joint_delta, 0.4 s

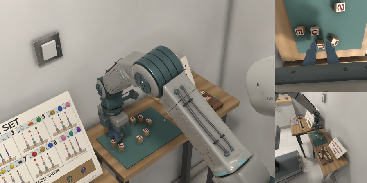R joints -8 49 -13 89 14 44 80, 633 -11 44, -1 0 -100, -100 2 1, 21. Torso joints 525. Base. Camera -171 533 1056, 59 -48 -64, -65 -76 -3

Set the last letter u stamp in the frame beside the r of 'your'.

R503517503499504484497500 B500500500
